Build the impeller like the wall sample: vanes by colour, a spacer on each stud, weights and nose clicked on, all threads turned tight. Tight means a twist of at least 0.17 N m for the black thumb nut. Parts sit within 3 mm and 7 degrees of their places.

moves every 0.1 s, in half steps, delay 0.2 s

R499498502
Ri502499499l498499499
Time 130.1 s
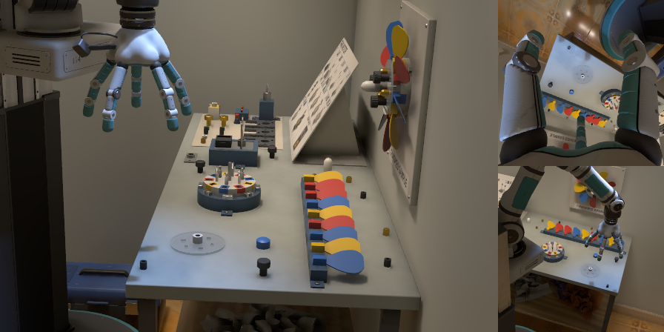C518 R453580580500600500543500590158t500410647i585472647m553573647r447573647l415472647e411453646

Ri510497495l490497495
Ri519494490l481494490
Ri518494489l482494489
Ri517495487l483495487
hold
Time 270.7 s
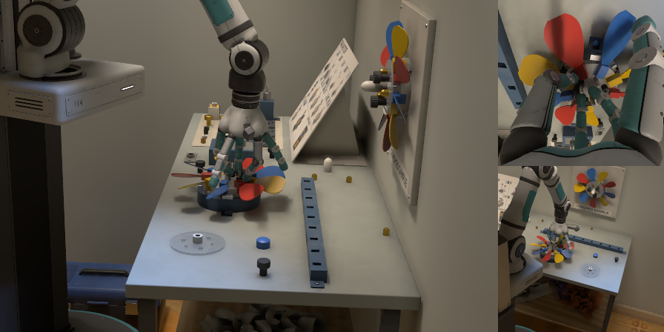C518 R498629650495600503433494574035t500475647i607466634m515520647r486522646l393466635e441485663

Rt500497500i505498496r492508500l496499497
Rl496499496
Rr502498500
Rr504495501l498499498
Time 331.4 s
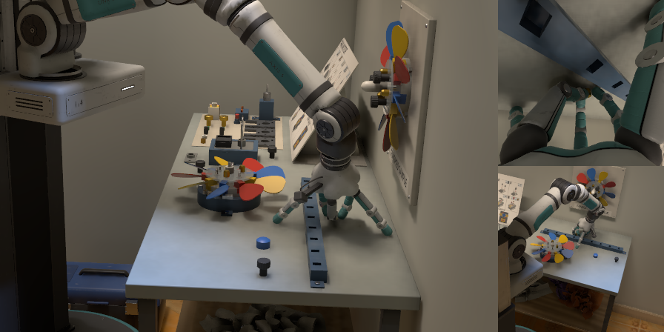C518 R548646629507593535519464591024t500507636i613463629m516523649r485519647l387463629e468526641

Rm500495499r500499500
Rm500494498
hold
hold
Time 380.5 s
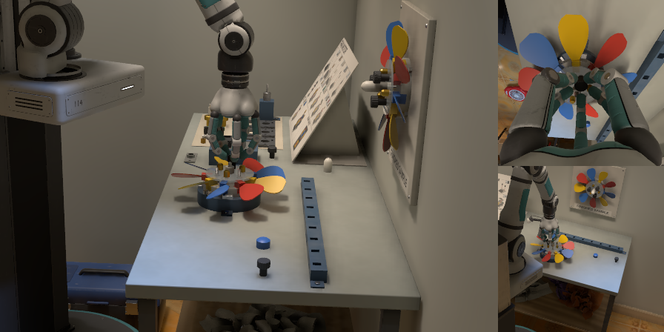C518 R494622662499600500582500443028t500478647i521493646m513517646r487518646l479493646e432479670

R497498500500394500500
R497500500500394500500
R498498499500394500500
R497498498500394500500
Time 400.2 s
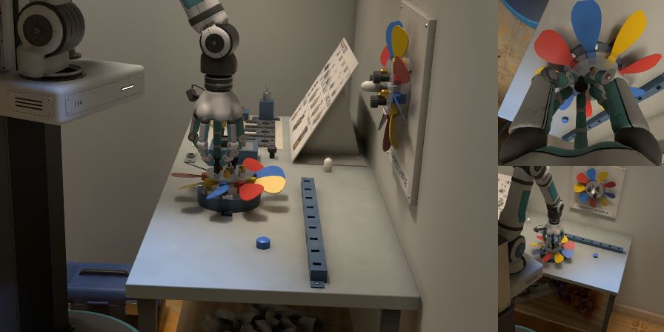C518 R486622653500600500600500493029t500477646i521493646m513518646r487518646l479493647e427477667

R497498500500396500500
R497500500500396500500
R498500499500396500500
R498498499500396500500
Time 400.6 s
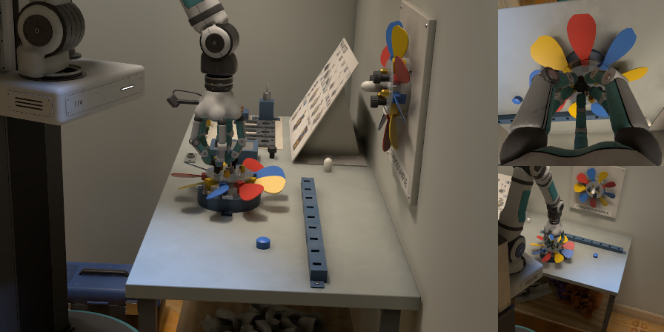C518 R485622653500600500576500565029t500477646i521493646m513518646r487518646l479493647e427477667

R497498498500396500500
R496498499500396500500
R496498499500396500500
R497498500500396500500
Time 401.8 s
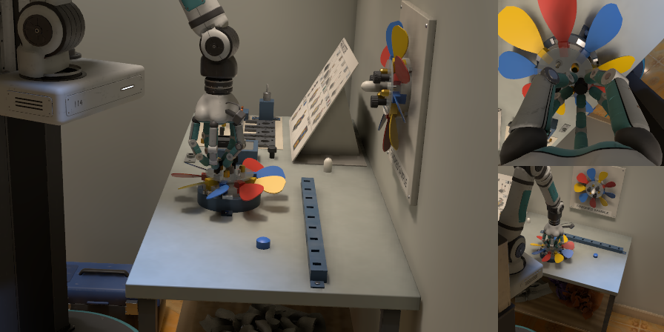C518 R485624653500600500409500540029t500477646i521493646m513518646r487518646l479493647e428477667

hold
R498498499500504500500t500503500i497501500m499498500r501498500l503501500
R498498499500512500500t500504500i496501500m498497500r502496500l505502500
R497498500500534500500t500504500i495501500m498496500
R497498500500556500500t500504500i495501500m497496500r503496500l505502500
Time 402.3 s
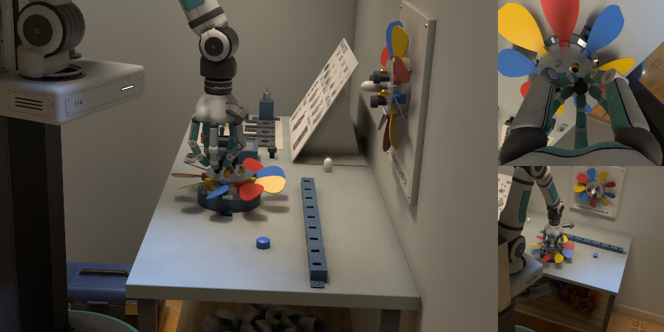C518 R485624653500600500409500542027t500479646i520494647m513517646r488517646l480493647e429477667

R497498500500578500500i495501500m497496500r503496500l501500500
R498500499500596500500t500499500i500501499m499500500r501498500
R498500499500604500500t500504498i493503496m496495497r503495497l508502496
R498500499500604500500t500510495i487505492m492490493r507490493l514503493
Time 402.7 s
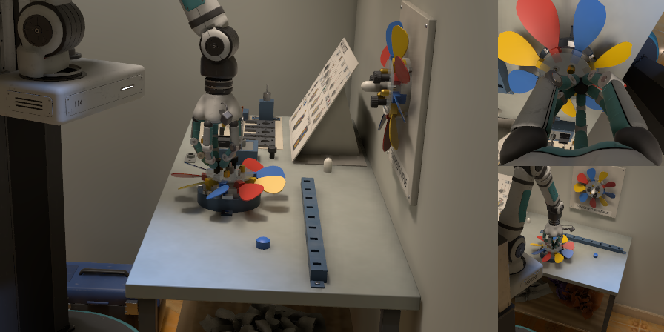C518 R485623653500600500439500579020t500482647i517494648m511514647r490514647l483495647e428477667

R498500499500604500500t500514493i481507489m489485489r511485489l520505489
R497498500500604500500t500513493l519505489
R497498500500604500500r510486490
R498498499500604500500
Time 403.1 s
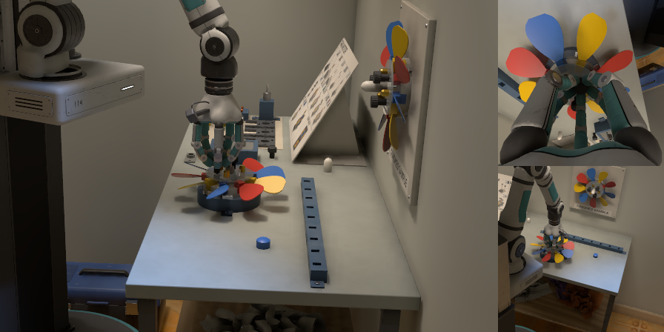C518 R486624653500600500512500599017t500483646i516494646m510513646r491513646l484496647e429477667

R498498499500604500500
R498498499500604500500
R498498499500604500500
R498498499500604500500
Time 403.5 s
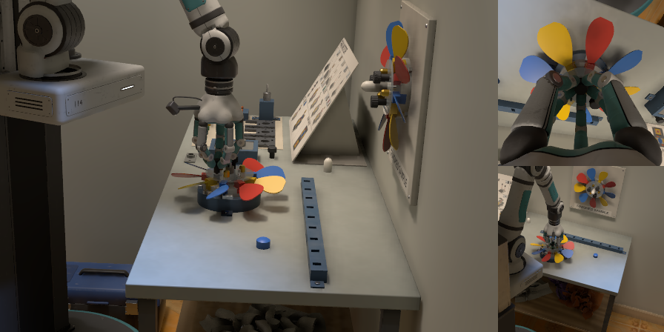C518 R486624653500600500578500562017t500483646i516494646m510513646r491513646l484496647e429478667

R498498499500604500500
R498498499500604497500
R497498500498604499500
R497498500500604500500
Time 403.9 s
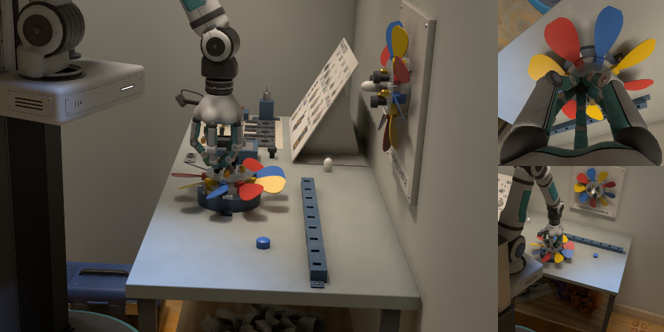C518 R486624653500600500598500480017t500483646i516494646m510513646r491513646l484496647e429478667

R498498499500604500500
R497498498501606498500
R498498499501604498500
R498498499500604500500
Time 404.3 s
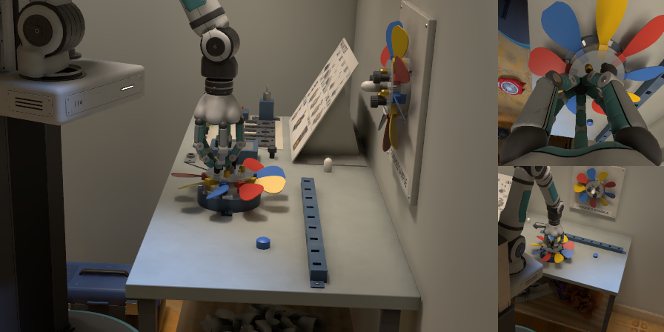C518 R486624653499600500563500423017t500483646i516494646m510513646r491513646l484496647e429478667

R498498499500604500500i483507489r509485490l518503489
R498498499500604500500
R497498498500604500500
R496498499500604500500
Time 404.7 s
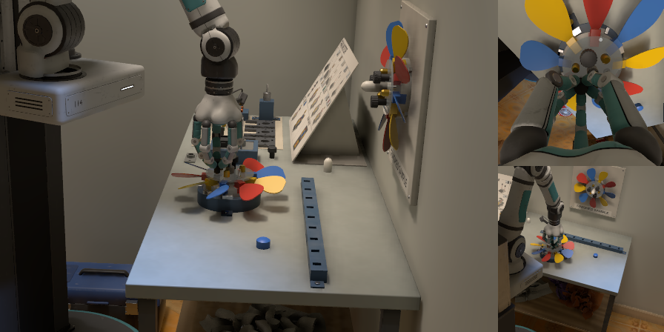C518 R486624653500600500491500400017t500483646i516494646m510513646r490513646l484496647e429478667

R497498500498604499500
R497498500500604500500
R498498499500604500500
R497498498500598500500
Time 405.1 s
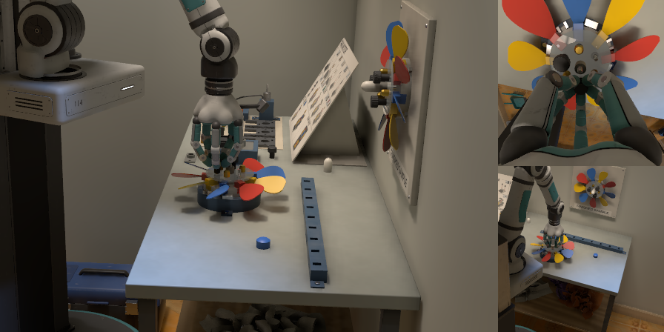C518 R486624653500600500424500436017t500483646i516494646m510513646r490513646l484495646e429478667

R496498499500584500500
R498498499500562500500
R498498499500530500500
hold
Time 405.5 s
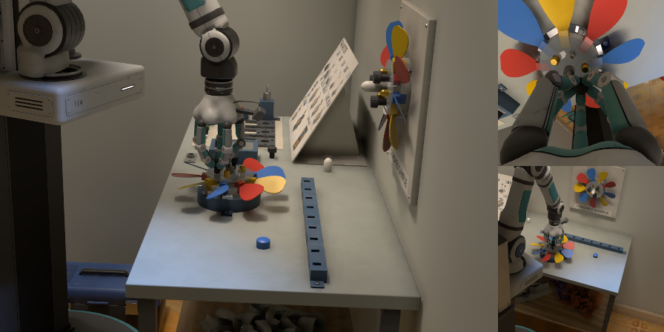C518 R486624653500600500400500502017t500483646i516495646m510513646r490513646l484495647e429478667

hold
R498498499500496500500t500510495i486504492m493488492r508489492l515504492
R497498498500488500500t500504498i495502497m497495497r503495497l506501497
R497494498500468500500t500499500i501500500m500501500r500501500l499500500
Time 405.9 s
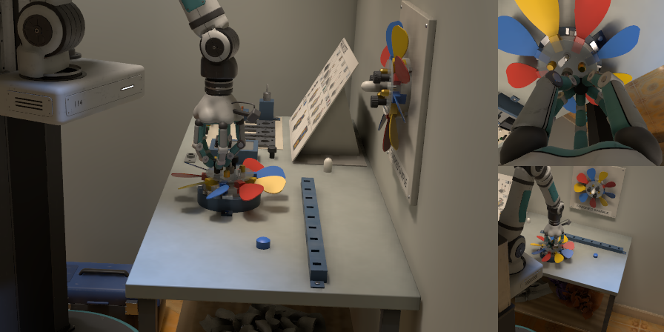C518 R486624653500600500400500504017t500483646i516495646m510514646r490513646l484495647e429478667

R497492500500444500500
R497490500500420500500m501500500r500501500
R497490500500404500500t500499499i500499499m501500499l500500499
R498492499500398500500t500498499i502499499m502501499r499502499l498499499
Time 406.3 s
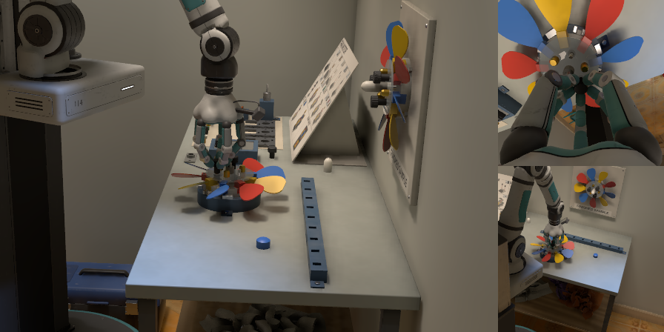C518 R485623653500600500403500474021t500481647i518495647m510516647r489514647l482495647e428477667

R498496499501396498500t500497499i502498499m502502499l497499499
R497498498501396498500t500498500i502499500r498502500l497499500
R497498498500396500500t500499501m501501501
R498498499500396500500i501500501r499502501
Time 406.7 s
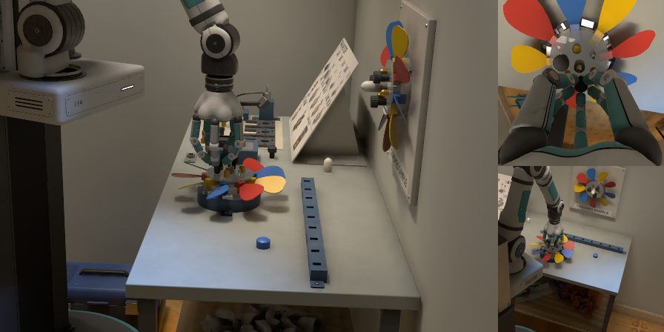C518 R486622653500600500448500414025t500479646i520493646m512517646r488516646l481494646e427477667

R497498500500396500500m500501501
R497498500500396500500
R498498499500396500500t500499500
R498500499500396500500
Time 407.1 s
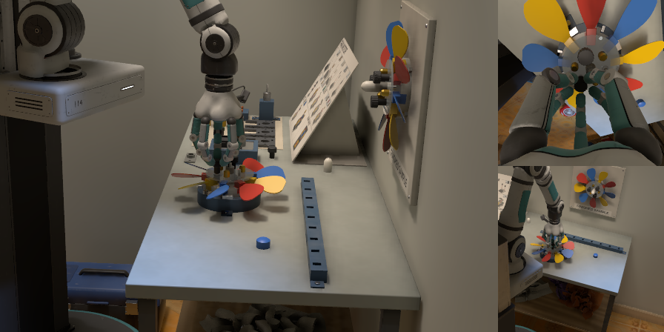C518 R486622653500600500533500406028t500478647i521493647m513518647r487518647l479494646e427477667

R497500498500396500500
R497498500500396500500
R497498500500396500500
R498498499500396500500
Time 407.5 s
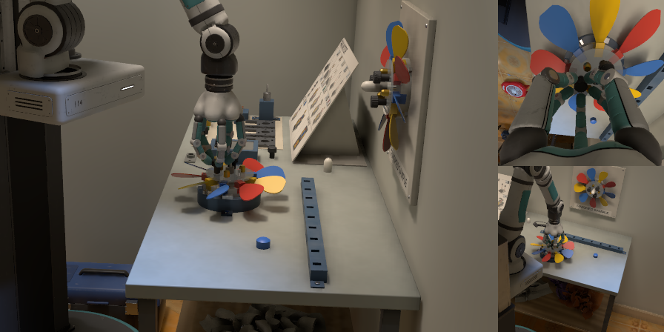C518 R486622653500600500585500447029t500477647i521493647m512518647r487518647l479494646e427477667

R498498499500396500500
R498498499500396500500
R497498500500396500500
R496498499500396500500
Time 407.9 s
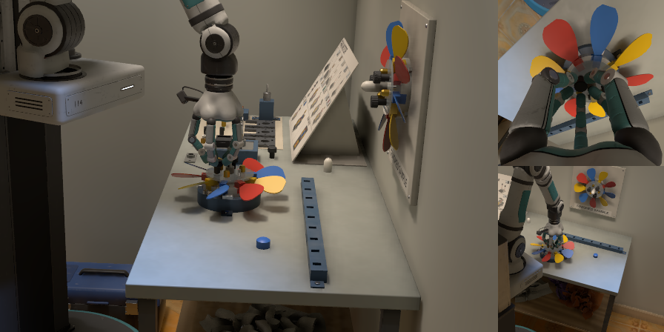C518 R486622653500600500597500522029t500477647i521493647m512518647r487518647l479494646e427477667

R496498499500396500500
R498498499500396500500
R498498499500396500500
R498498499500396500500
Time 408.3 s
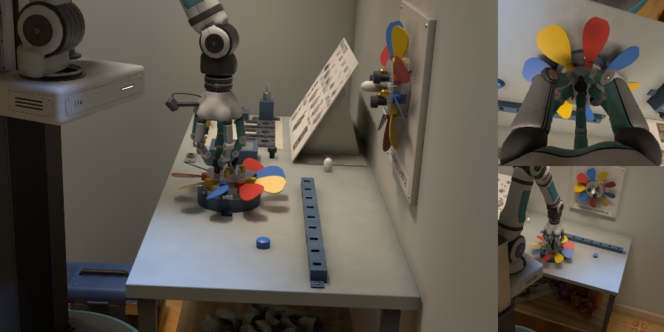C518 R485622653500600500554500584029t500477647i521493647m512518647r487518647l479494646e427477667

R496498499500396500500
R496500499500396500500
R498500499500396500500
R498502499500396500500
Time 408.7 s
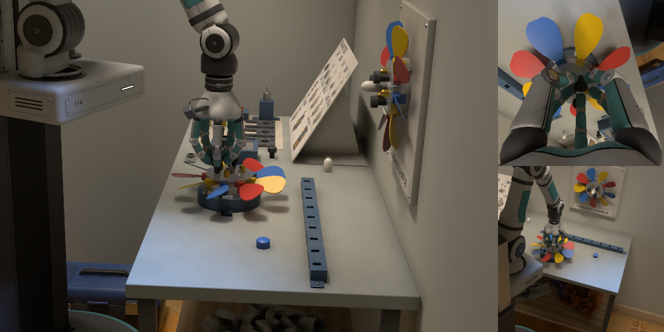C518 R485622653500600500469500595029t500477647i521493647m512518647r487518647l479494646e427477667

R498504499500404500500
R497506498501416498500
R498504499501440498500
R497502500500470500500
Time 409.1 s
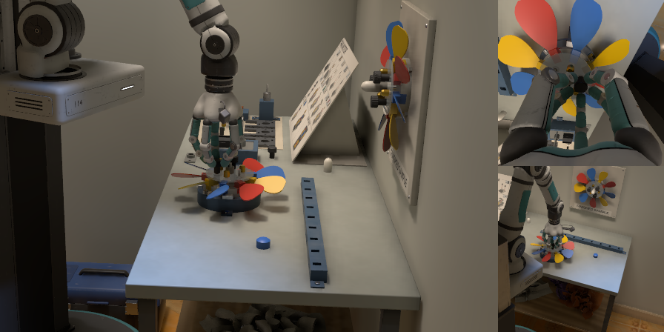C518 R486623653500600500419500558029t500477647i521493647m512518647r487518647l479494646e428477667

hold
hold
R497498498500506500500t500502500i498501500m500499500r501499500l501500501
R497498498500512500500t500505500i495502500m498496500r503496500l504501501
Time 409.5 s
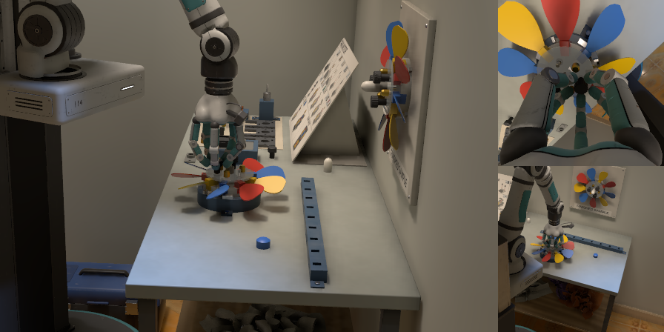C518 R485624653500600500408500540029t500477647i521493647m512518647r487518647l479494646e429478667

R498498499501532498500t500505500i495502500m497496500l505501500
R498498499501556498500t500505500i494502500m497496500r503495500l506502500
R498498499500580500500t500501500i499501500m497496500r503495500l506502500
R497500500500596500500t500503499i495502498m497496498r503497498l504501498
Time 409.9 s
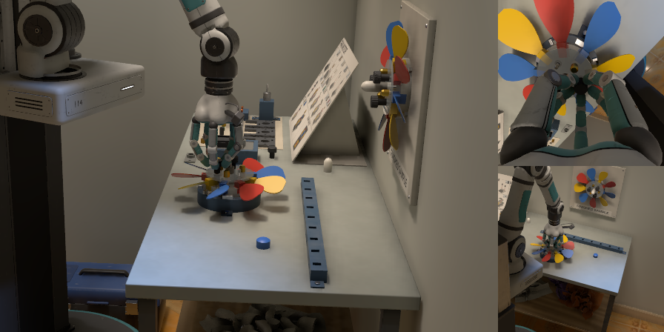C518 R486624653500600500421500561021t500482647i517494648m511515647r489515647l483495647e429477667

R497500500500602500500t500508495i488504493m493491493r507491493l511502493
R497500498500604500500t500513492i481507488m489486489r509486489l516503489
R497500498500604500500t500514492i481508487m488486489r510485489l519505488
R498498499500604500500i481507488
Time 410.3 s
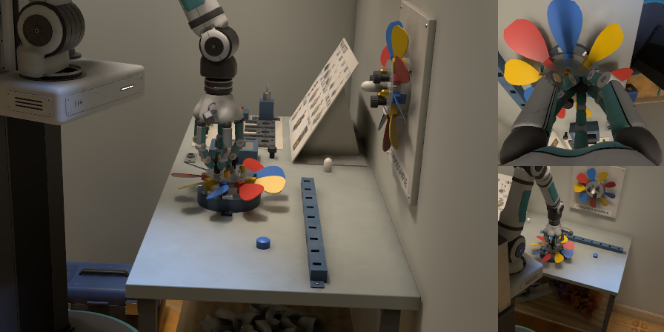C518 R486624653500600500473500596018t500483647i516494647m510513647r491514647l484495647e429478667

R498498499500604500500i482507489l518504489
R498498499500604500500
R498498499500606500500
R498498499500606500500
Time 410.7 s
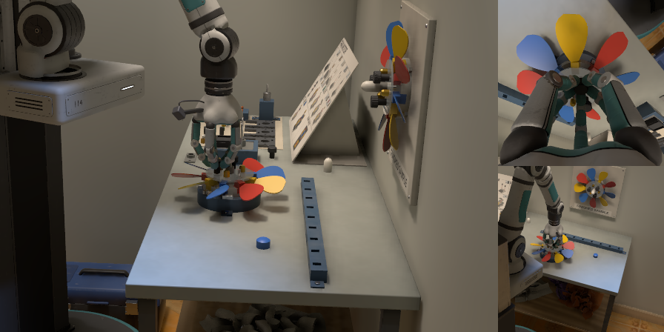C518 R486624653500600500548500588017t500483646i516495647m510514646r491513646l484495647e429478667

R498498499500604500500t500511494i484506490m491487491r509487491l516504490
R498498499500604500500t500512494i482507489m490485490r510486490l518504489
R498498499500604500500
R497498500500604500500t500512493m489486490
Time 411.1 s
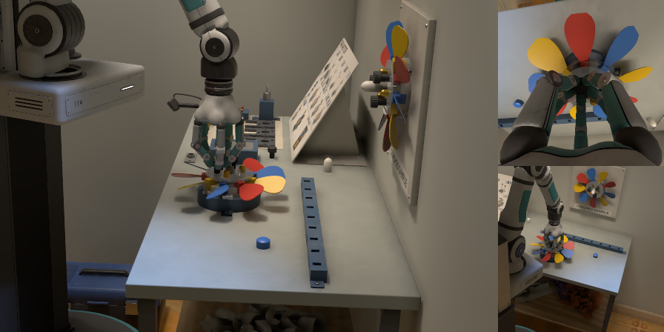C518 R486624653500600500596500528017t500483646i516494647m510513646r491513646l484495646e429478667

R497498500500604500500
R497498498500604500500t500511494i484506491m490489492r508488492l516503491
R497498498500604500500t500509495i486506492m492491493r507489493l514502492
R498498499500604500500t500511495i484506491m491488492r508488492l516503491
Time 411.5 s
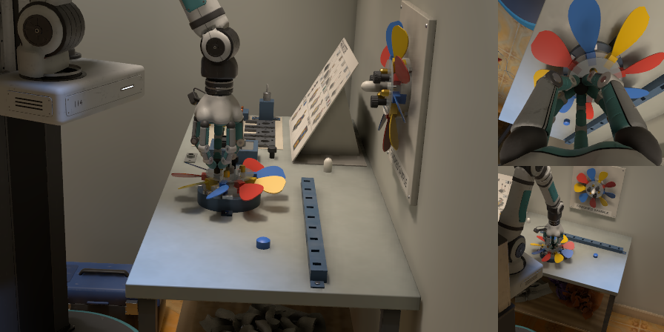C518 R486624653500600500588500453017t500483646i516494647m510513646r491513646l484495646e429478667

R498498499500604500500t500512493i482507489m490487490r509486490l518504489
R497498498498606499500t500513493m489486490r510486490
R497498498498606499500
R497498500500604500500
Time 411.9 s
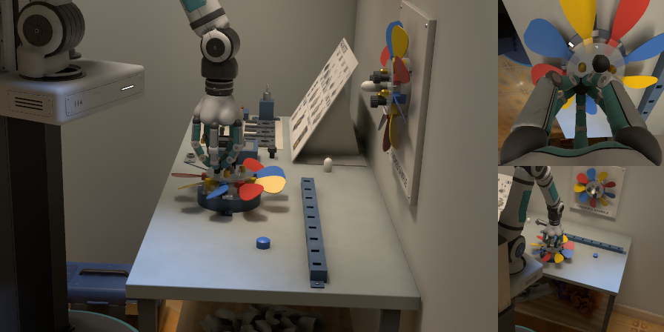C518 R486624653499600500529500404017t500483646i516494647m510513646r490513646l484495646e429478667

R497498500500604500500
R498498499500604500500t500510495i485507491m491488492r508487492l516503491
R497498498500604500500t500512493i483507489m490486490r510486490l518504489
R497498498500604500500i482507489l519504489
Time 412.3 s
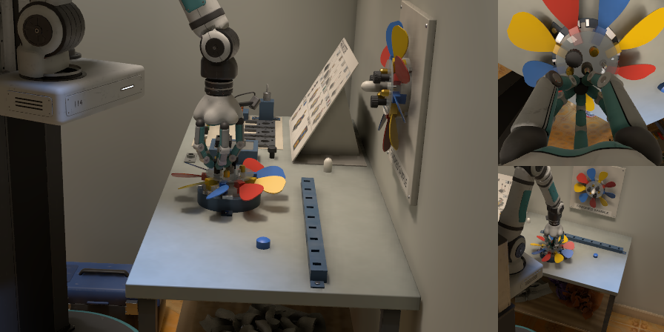C518 R486624653500600500454500411017t500483646i516494647m510513646r490513646l484495646e429478667

R498498499500604500500
R497498500500598500500
R497498500500586500500
R498498499500562500500
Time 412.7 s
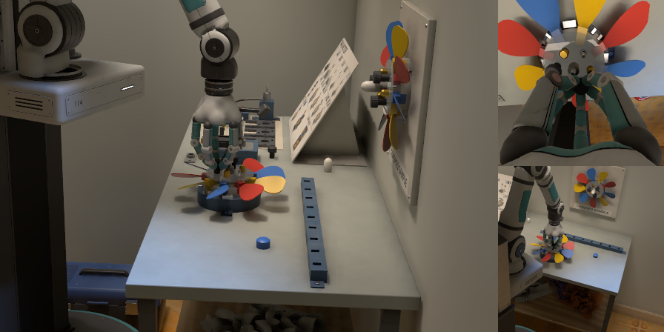C518 R485624653500600500405500469017t500483646i516494647m510513646r490513646l484495646e429478667

R498498499500530500500
Rt500510495i485506491m491488492r508488492l516503491
Rt500508496i487505493m493490494r507490494l514502493
hold
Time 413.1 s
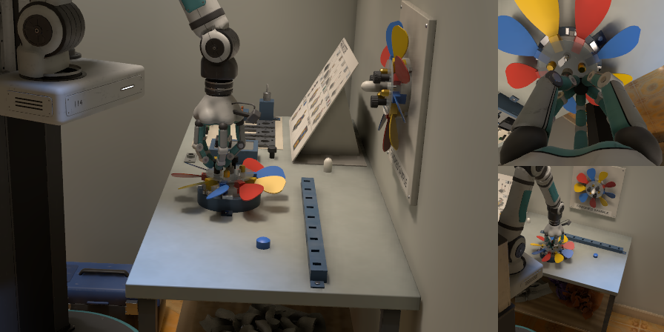C518 R486624653500600500400500506017t500483646i516495647m510514646r490513646l484495647e429478667

R497498500500498500500t500505497i493503496m496494496r504494496l508501496
R497498500500494500500t500501500i499500500m499499500r501499500l501500500
R498496499500480500500t500499500i500500499m500500499r500501500l499500500
R497494498500458500500i500500499m500500499
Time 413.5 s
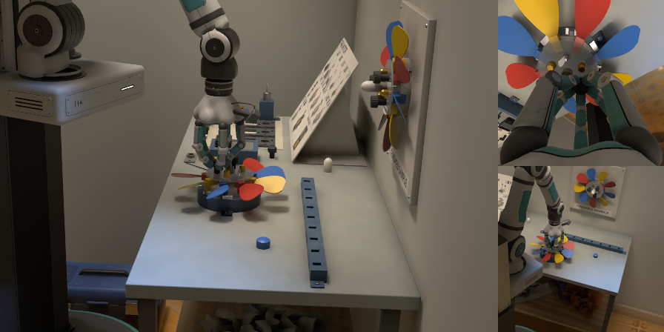C518 R485624653500600500400499504019t500482647i517494647m510514647r490514647l484494647e429478667

R497492498501434498500i500500499m501500499r500501499l500500499
R497490500501414498500t500499500i501499500m501501500l500500499
R497490500500402500500t500497499i503499500m502503500r498502499l498500499
R498492499500396500500t500497499
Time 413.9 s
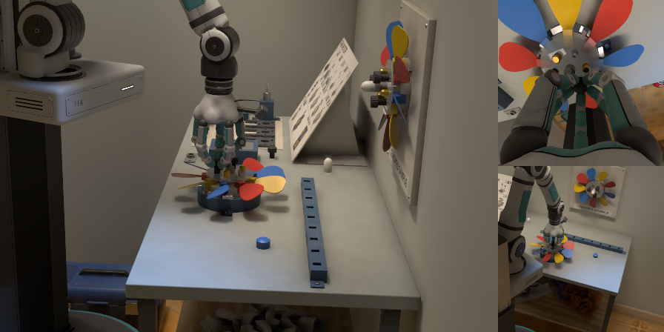C518 R486623653500600500409500459022t500481647i518494647m511515646r489515646l482493647e428477667

R498496499500396500500i502499500l497500500
R497498498500396500500t500499500i502499500
R496498499500396500500t500500501i501500500r500501501
R497498500501396498500
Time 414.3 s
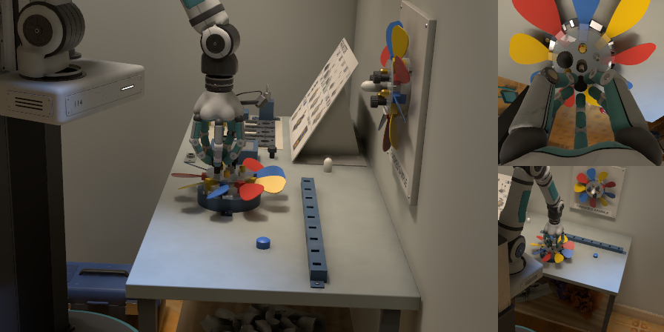C518 R486622653499600500464500407027t500478646i520493647m512518646r487517646l479494647e428477667

R498498499501396498500m501500500
R498498499500396500500
R498500499500396500500
R498500499500396500500
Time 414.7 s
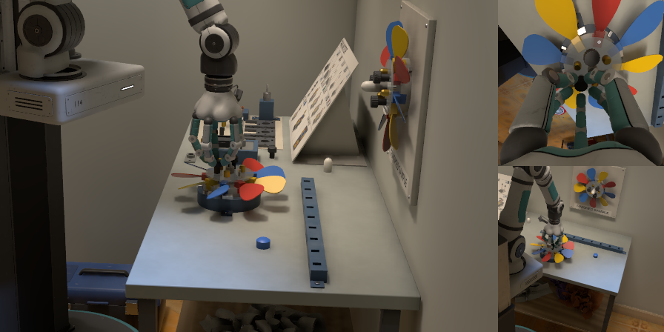C518 R486622653500600500540500408028t500478647i521493647m513518646r487518647l479494647e427477667

R498498499500396500500
R497498500500396500500
R497498500500396500500
R498498499500396500500
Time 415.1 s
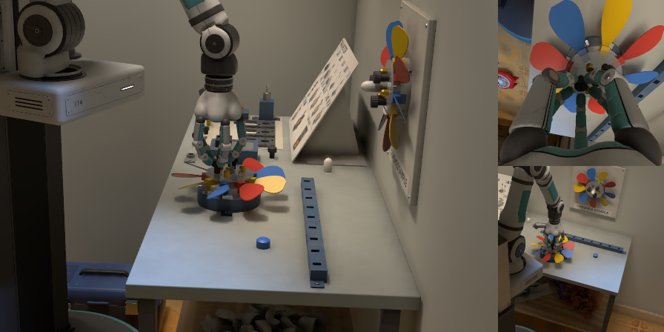C518 R486622653500600500593500463028t500478647i521493647m513518646r487518647l479494647e427477667

R498498499500396500500
R496498499500396500500
R496498499500396500500
R498498499500396500500
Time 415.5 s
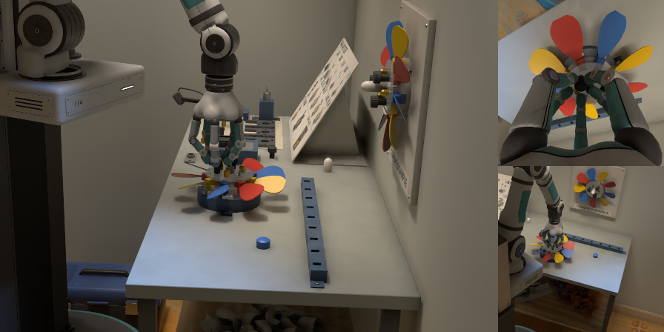C518 R486622653500600500592500539028t500478647i521493647m513518646r487518647l479494647e427477667

R498498499500396500500
R497498500500396500500
R496498499500396500500
R497500498500396500500
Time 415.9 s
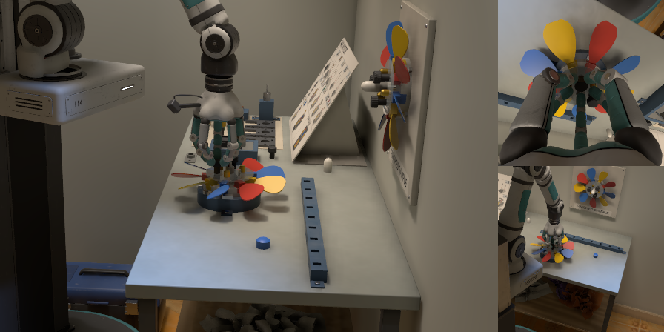C518 R486622653500600500538500592028t500478647i521493647m513518646r487518647l479494647e427477667

R498500499500396500500
R498498499501396498500
R497500500501396498500
R497502498500398500500
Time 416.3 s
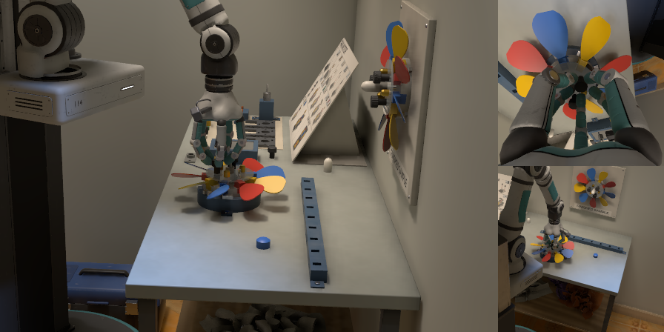C518 R486622653500600500462500593028t500478647i521493647m513518646r487518647l479494647e427477667

R497506498500408500500
R498508499500422500500
R497506500500452500500
R498500499500482500500
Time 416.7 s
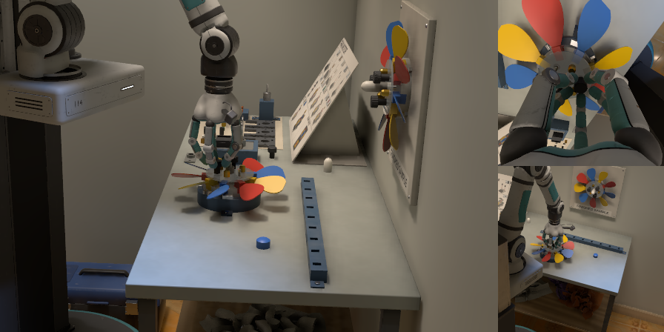C518 R485624653500600500412499548028t500478647i521493647m513518646r487518647l479494646e429478667

hold
hold
R497498500501504498500t500501500i499500500r501499500l501500500
R497498500501512498500t500505500i496501500m498497501r503496500l504501500
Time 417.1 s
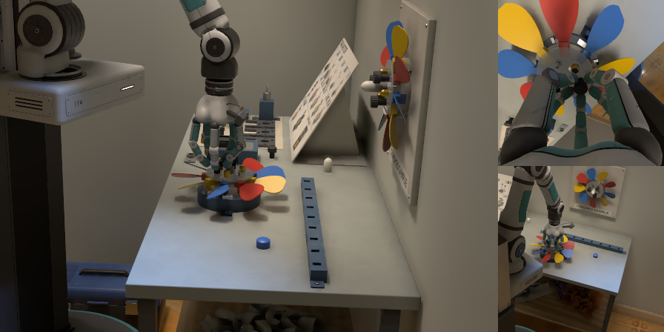C518 R486624653499600500409499541028t500478647i521493647m513518646r487518647l479494646e429478667

R498498499500532500500t500505500i495502500r503495500l505501500
R498498499500556500500t500505500i495502500m497496500r503495500l505501500
R496500499500580500500t500500499i495502500m496495500l505501500
R496500499500596500500i500500499m497497500r500499499l501500500
